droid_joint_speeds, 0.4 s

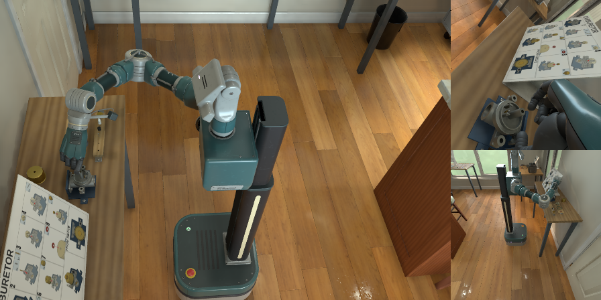R joints 81 43 -67 107 98 -67 -28, 507 -12 968, 17 6 -98, 7 100 7, 21, tips 17 22 107, 16 73 108, 6 43 74, -10 40 66, -21 39 59. Torso joints 592. Base. Camera 217 815 2193, -13 -58 -81, -99 9 9

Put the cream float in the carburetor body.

[-0.15, 0.11, 0.03, -0.51, 0.28, -0.30, -0.60, 0.64, 0.000, -0.008, 0.005, -0.002, 0.002, 0.005, 0.000, 0.000, 0.000, 0.000, 0.000, 0.000, 0.000, 0.000, 0.000, 0.000, 0.000, 0.000, 0.000]
